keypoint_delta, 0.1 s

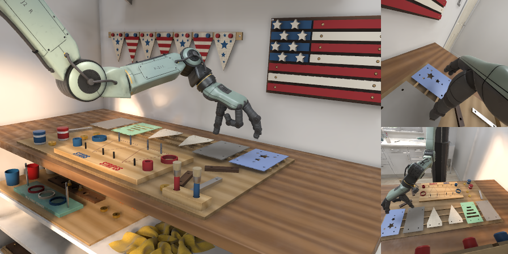R 149 273 1044, 17 98 10, 86 -10 -49, 115, tips 19 -13 147, 30 125 149, 8 126 150, -14 48 80. Base. Camera 380, 0 24 97, 100 -2 0

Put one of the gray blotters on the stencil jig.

R506517521516500511500496487t500500500r500500500 B500500500
